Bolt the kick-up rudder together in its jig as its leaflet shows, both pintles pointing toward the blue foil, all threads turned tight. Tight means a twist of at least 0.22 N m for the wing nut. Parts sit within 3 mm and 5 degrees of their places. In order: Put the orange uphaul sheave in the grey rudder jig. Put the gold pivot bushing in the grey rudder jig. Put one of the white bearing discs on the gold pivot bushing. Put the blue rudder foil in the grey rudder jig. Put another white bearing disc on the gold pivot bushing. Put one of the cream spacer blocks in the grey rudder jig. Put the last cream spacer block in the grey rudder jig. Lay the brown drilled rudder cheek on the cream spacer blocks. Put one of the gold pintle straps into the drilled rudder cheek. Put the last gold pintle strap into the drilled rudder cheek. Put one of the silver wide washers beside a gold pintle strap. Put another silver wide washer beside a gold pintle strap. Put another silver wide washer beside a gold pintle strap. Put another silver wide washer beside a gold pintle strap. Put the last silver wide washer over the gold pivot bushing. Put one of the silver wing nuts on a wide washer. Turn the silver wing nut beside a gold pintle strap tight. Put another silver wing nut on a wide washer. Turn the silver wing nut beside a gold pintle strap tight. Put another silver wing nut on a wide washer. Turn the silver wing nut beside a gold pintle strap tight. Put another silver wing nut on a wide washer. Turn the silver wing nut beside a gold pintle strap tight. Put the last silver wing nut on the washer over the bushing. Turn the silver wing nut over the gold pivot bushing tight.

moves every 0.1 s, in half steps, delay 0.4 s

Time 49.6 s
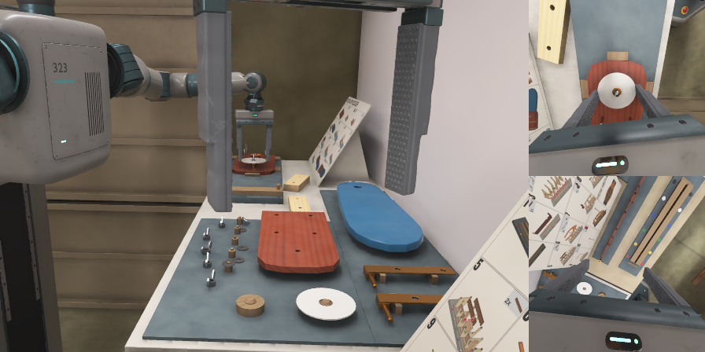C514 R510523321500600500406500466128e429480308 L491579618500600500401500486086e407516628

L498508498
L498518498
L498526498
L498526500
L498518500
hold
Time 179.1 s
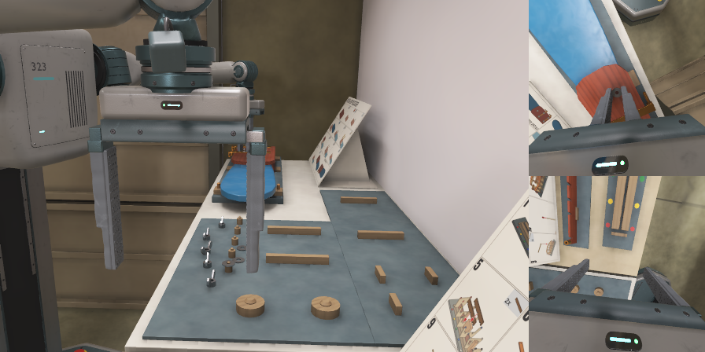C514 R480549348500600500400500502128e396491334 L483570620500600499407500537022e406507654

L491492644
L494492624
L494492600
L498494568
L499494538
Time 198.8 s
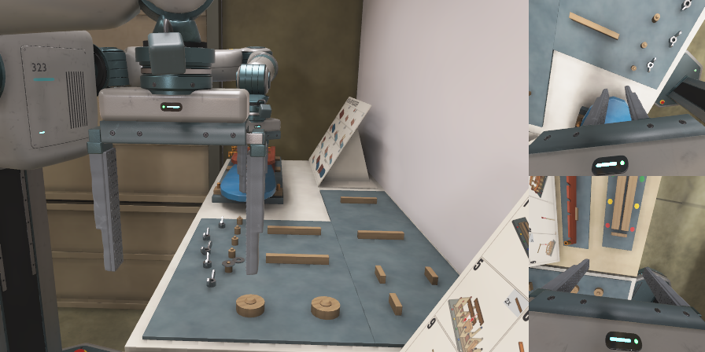C514 R480550348500600500400500502128e396491334 L493574506500600500412500452039e493497587

L488510345
L487512347
L487510355
L489508368
L490508392
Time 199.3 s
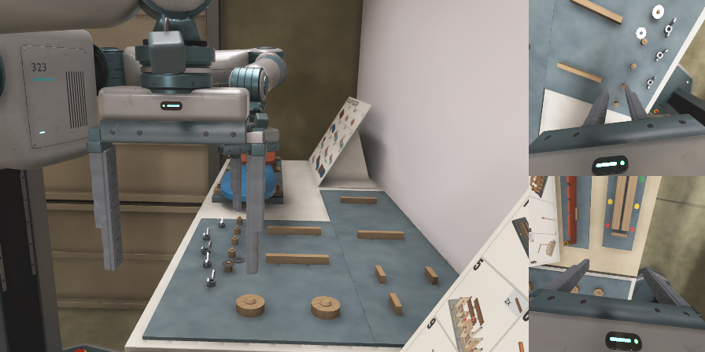C514 R480549348500600500400500502128e396490334 L491576473499600501412500452039e500498557

L493504418
L496502450
hold
hold
L498498498
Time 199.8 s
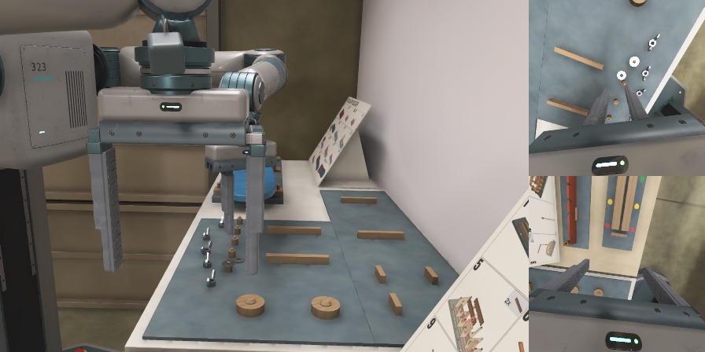C514 R480550348500600500400500502128e396491334 L489579446499600501412500452039e499501530

hold
hold
hold
hold
L500498506
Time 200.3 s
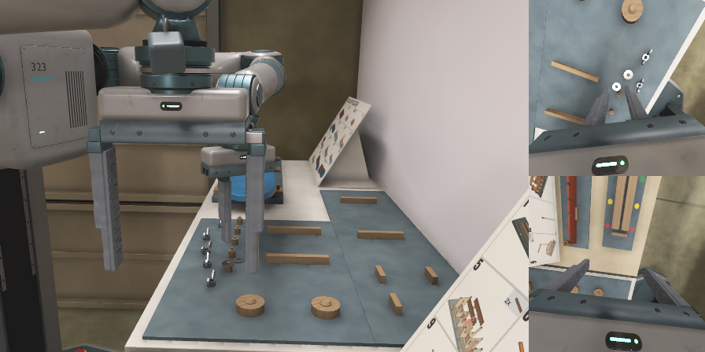C514 R480549348500600500400500502128e396490334 L489579439500600500412500452039e498502524

hold
hold
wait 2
L498514504500500500496e500506496
L498530504e500512496
L498546504e498526494
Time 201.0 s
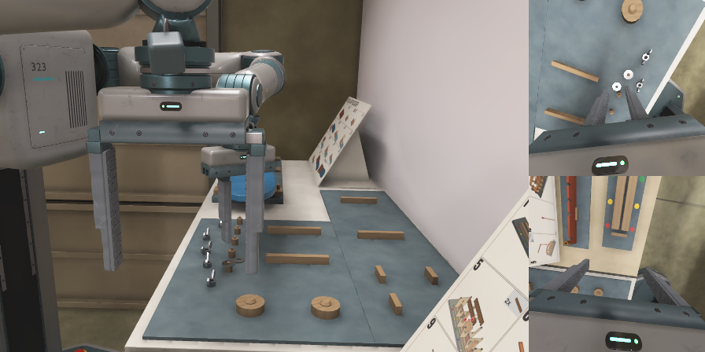C514 R480549348500600500400500502128e396490334 L489579440500600500412500452039e498502524

L500554504e498534494
L500552504
L500544504
L498528502
hold
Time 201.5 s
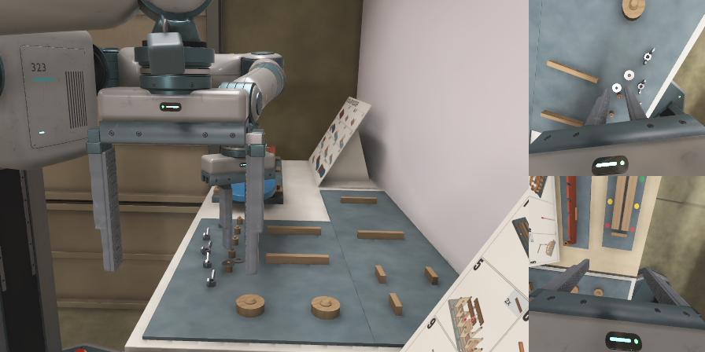C514 R480549348500600500400500502128e396491334 L489584440500600500412500452035e498503524

hold
hold
hold
hold
L500500502500498500466
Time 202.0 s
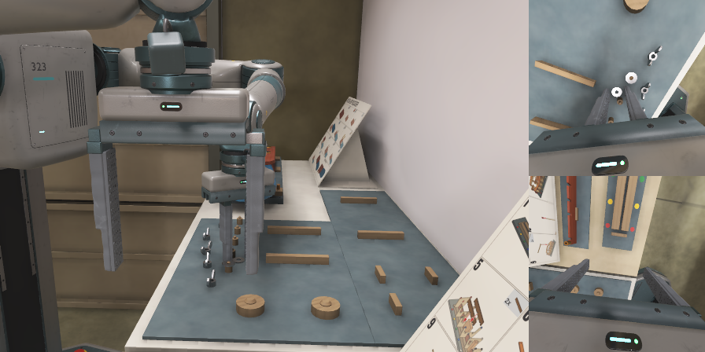C514 R480549348500600500400500502128e396490334 L489590440500600500412500452035e497508524

hold
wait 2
L500490504
L500468504
L499442516
L499418536
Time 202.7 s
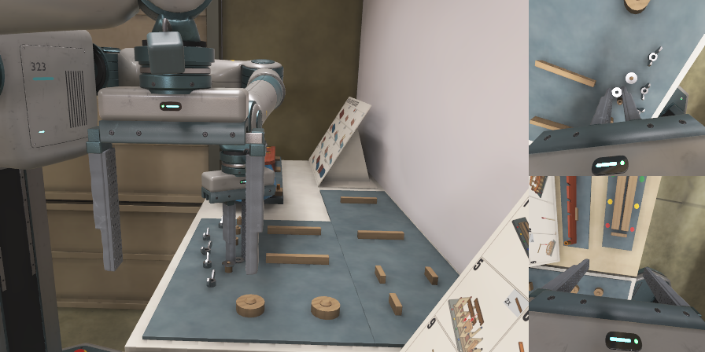C514 R480549348500600500400500502128e396490334 L489590440500600500412500452022e497508523

L495418570
L494434606e514456599
L495460634e514470625
L495476650e509482640
L492486656e501486644
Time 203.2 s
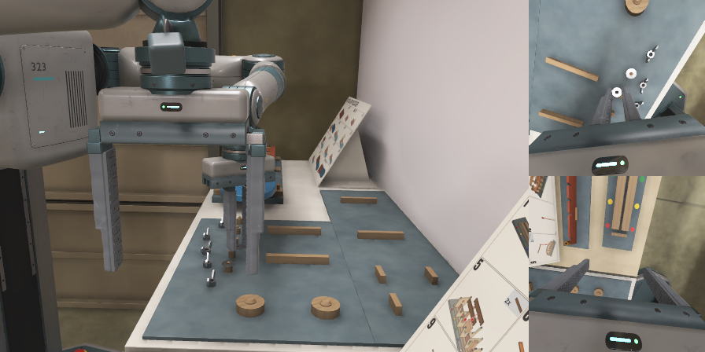C514 R480550348500600500400500502128e396490334 L489582442500600500413500451022e498504526

L492490658
L492492658
L492492658
L494492660
L494492660
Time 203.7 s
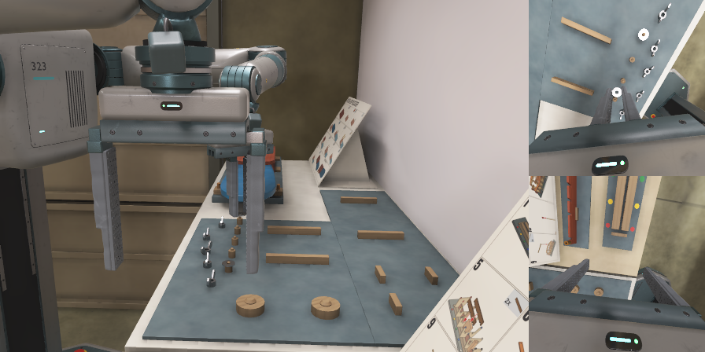C514 R480549348500600500400500502128e396490334 L488575467501600499413500451022e500498549

L494492660e449498652
L492492658e438498654
L492492658502502500500e426494653
L492494658
L494492658
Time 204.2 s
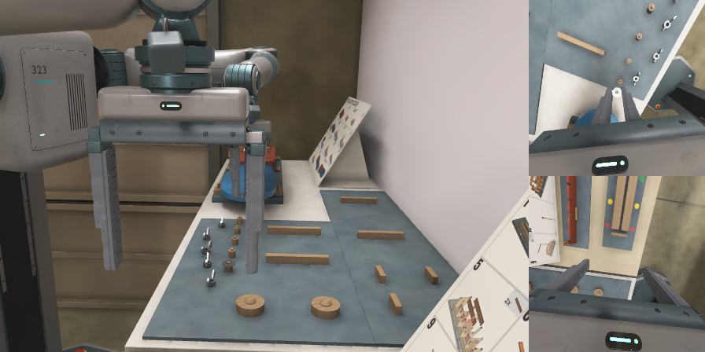C514 R480549348500600500400500502128e396491334 L487574497500600499413500452022e496497579

L492492658
L492492656
L492492656e379508624
L492492656
L492492656
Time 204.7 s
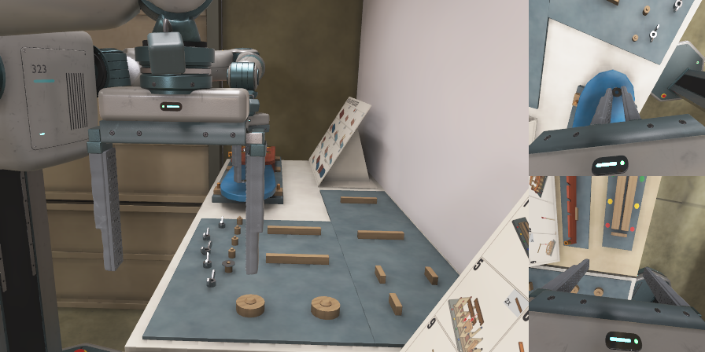C514 R480549348500600500400500502128e396491334 L487573524500600499412500452022e481497609

L492492656
L494492656
L494492656
L494492656
L492492658
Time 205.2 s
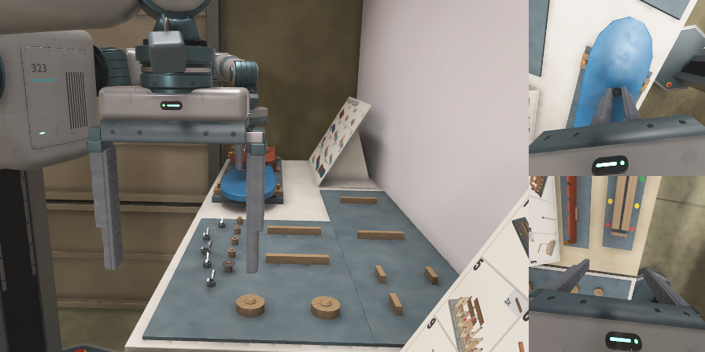C514 R480549348500600500400500502128e396491334 L486571556500600499412500452022e457499634

L492492658
L492492656
L492492656
L492490656e409518517
L492492656
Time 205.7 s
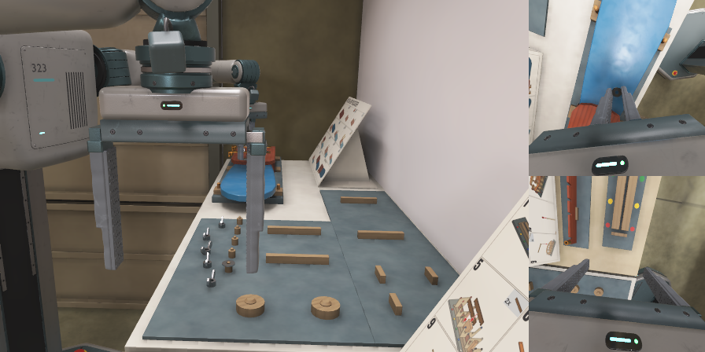C514 R480549348500600500400500502128e396491334 L485570586500600499412500452022e430503649

L493492652502500500500
L493494644
L494492624
L494492600e476506501
L496494568
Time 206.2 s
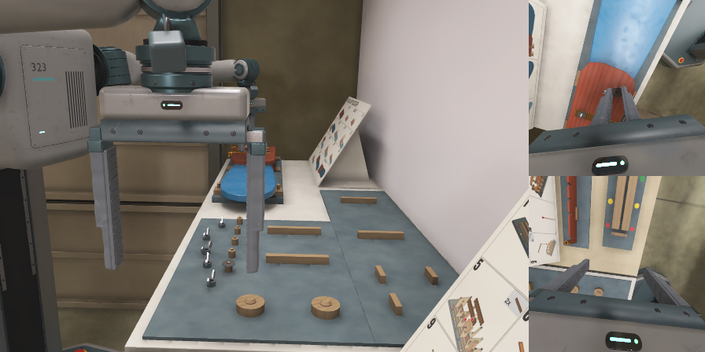C514 R480549348500600500400500502128e397491334 L484569616500600499412500452022e410507654

L497496540
hold
hold
hold
hold
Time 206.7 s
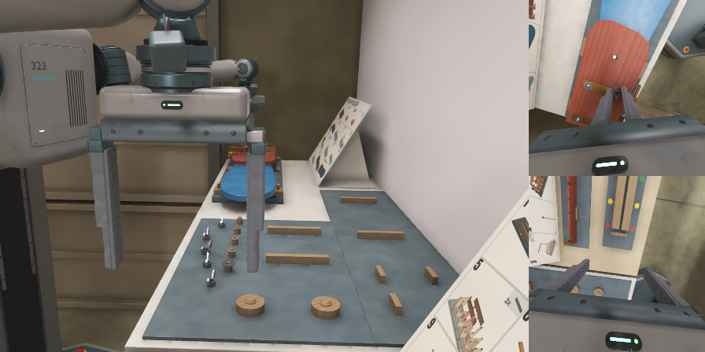C514 R480549348500600500400500502128e397490334 L483568636500600499412500452022e401508655

hold
hold
L498496496
hold
hold
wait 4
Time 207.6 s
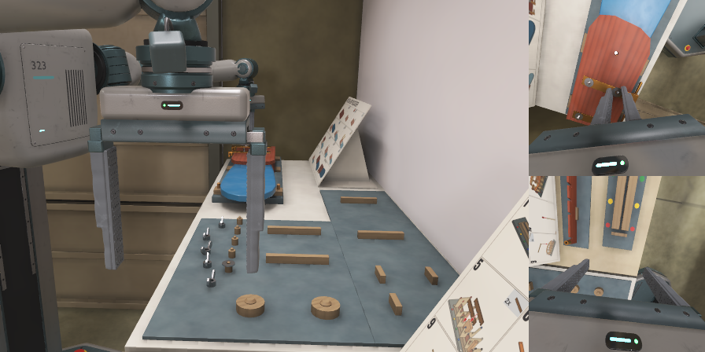C514 R480549348500600500400500502128e397490334 L483568638500600500412500452022e400508655

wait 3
L492502512
L487508522
L487514524
L489520516
L494524508
L496526502
L496526500
L498522500
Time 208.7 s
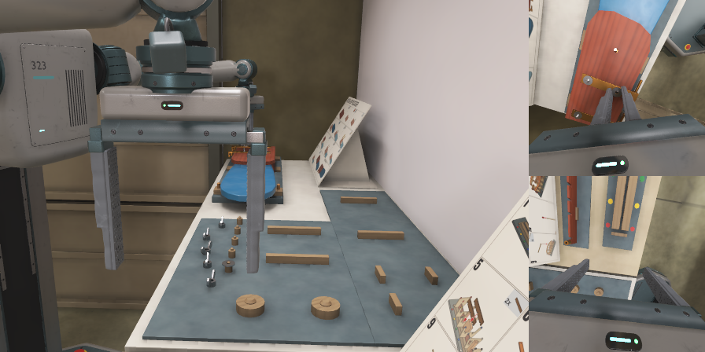C514 R480549348500600500400500502128e397490334 L482569640500600500412500452022e399508655

L498516500
L498508500
hold
hold
L498500500500500500514
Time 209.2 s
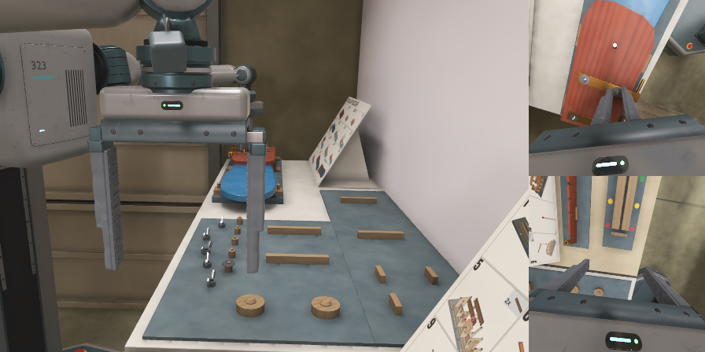C514 R480549348500600500400500502128e397490334 L482573641500600500412500452022e398508655

hold
hold
hold
L498496500
L498478500
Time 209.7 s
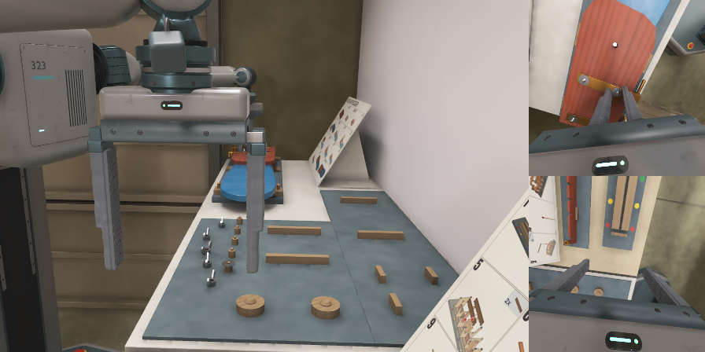C514 R480549348500600500400500502128e397490334 L482575641500600500412500452026e398508655

L498456494e504504500
L497440464e516504499
L499438428500500500503
L500454390
L501476366
L499494352
L500504346e570490493
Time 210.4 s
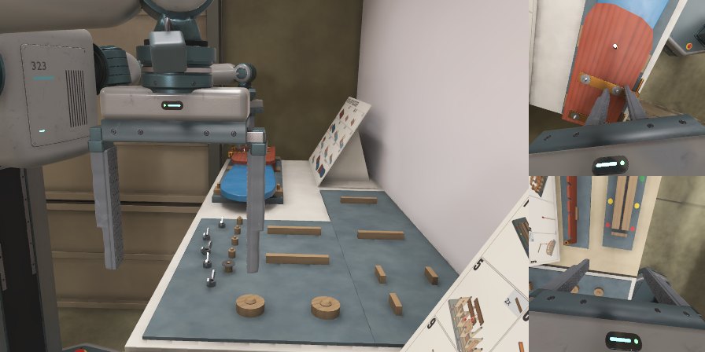C514 R480549348500600500400500502128e397491334 L482571640500600500412500452036e398509655

L498508344
L498508344
L500508344
L500510344
L500510344498500500500
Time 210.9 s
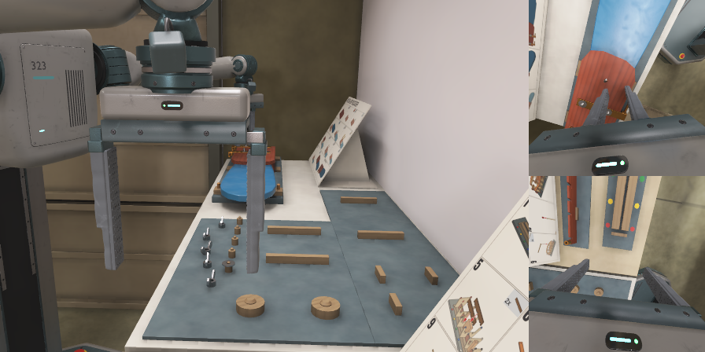C514 R480549348500600500400500502128e397490334 L482566616500600501412500452039e407506654

L498510342
L498510344
L498510342e645480427
L500510344e647480415
L500508344e648474401
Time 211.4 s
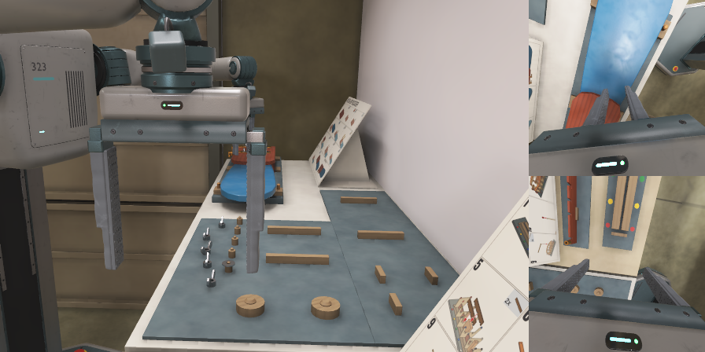C514 R480549348500600500400500502128e397491334 L483568587500600501412500452039e427503650

L500508344e646480387
L500508344e640486379
L500510344e633488371
L498510346
L498510346
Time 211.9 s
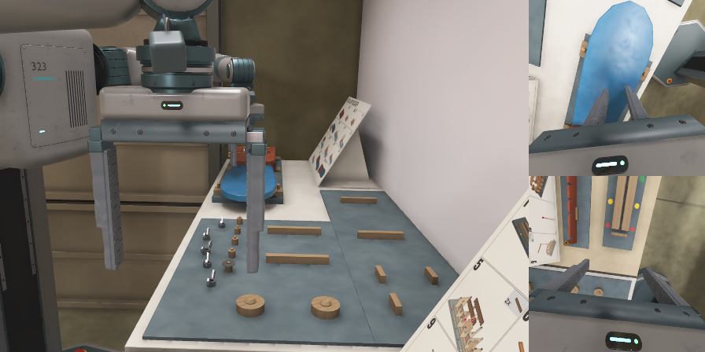C514 R480549348500600500400500502128e396491334 L483570557500600501412500452039e454499636

L498508344
L500510344
L500510344e580498341
L500510346
L500508346
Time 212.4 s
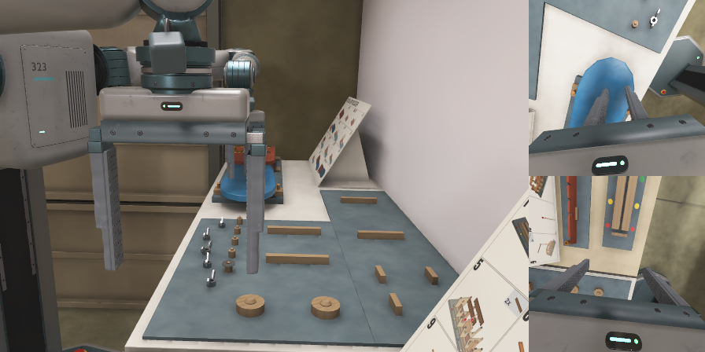C514 R480549348500600500400500502128e396491334 L484572528500600501412500452039e479497612

L500508346
L500510346
L500510346
L500510346
L500510346e508510344
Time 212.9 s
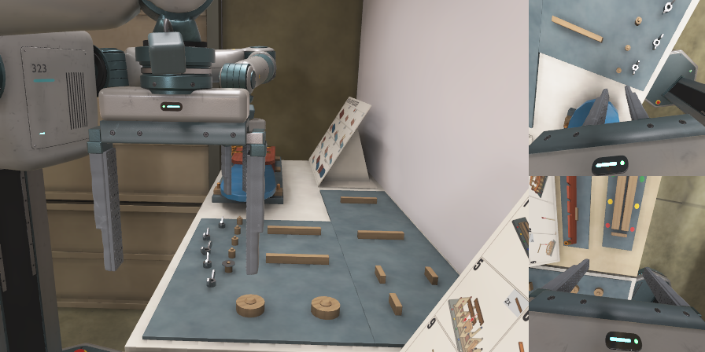C514 R480549348500600500400500502128e396491334 L484574501500600501412500452039e495497581

L500510346
L499510348
L501510350
L501508356
L501508368
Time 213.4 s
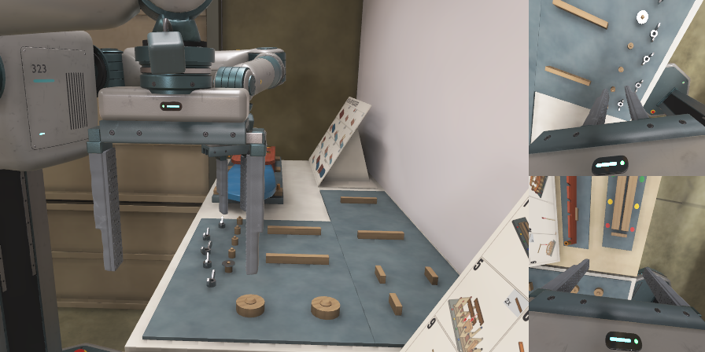C514 R480549348500600500400500502128e396491334 L484576468499600501412500452039e500499551

L500506390e474512397
L501504416e477508421
L502502448e484504449
Le491502476
hold
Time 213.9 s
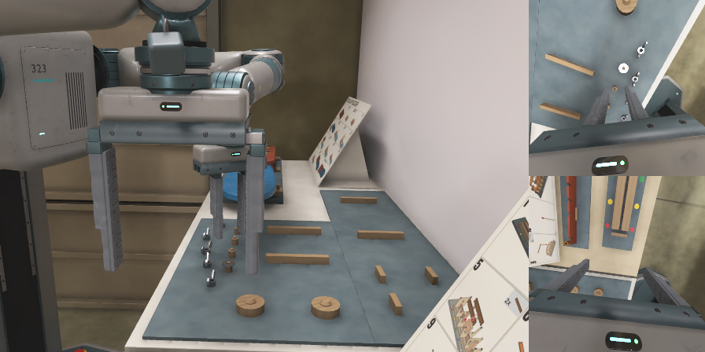C514 R480549348500600500400500502128e396491334 L484578440499600501412500452039e497501523

hold
hold
hold
hold
hold
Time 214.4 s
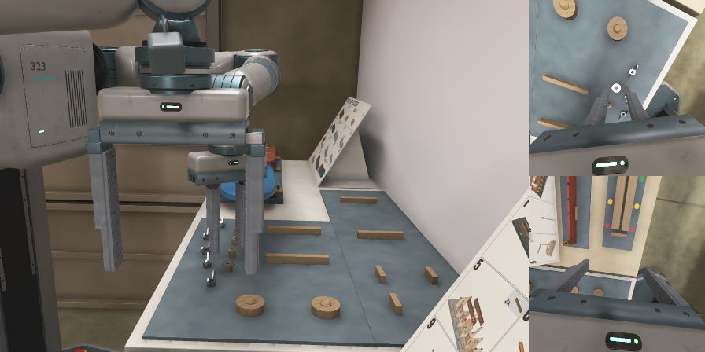C514 R480550348500600500400500502128e396490334 L485579428500600500412500452039e494502512

L500498506
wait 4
L500516502500498500496
L500532502
L498544502
L498544502
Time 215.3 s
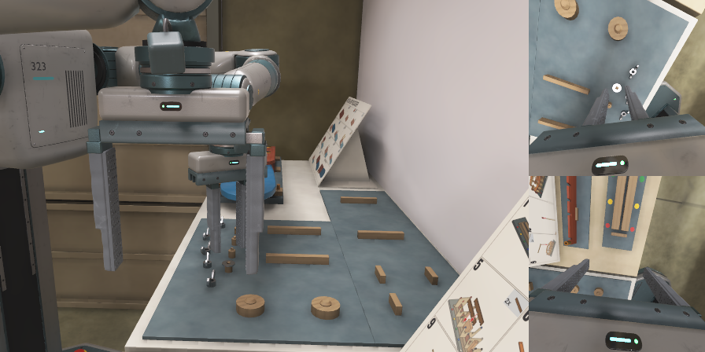C514 R480549348500600500400500502128e396490334 L485579429500600500412500452039e494502513

L498532502
hold
hold
hold
hold
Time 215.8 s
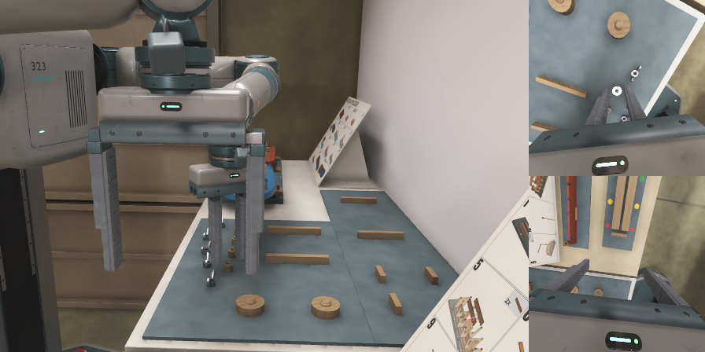C514 R480549348500600500400500502128e396490334 L485585429500600500413500451035e494505512

L498498504498500500466
hold
hold
hold
L500494502
L500476502
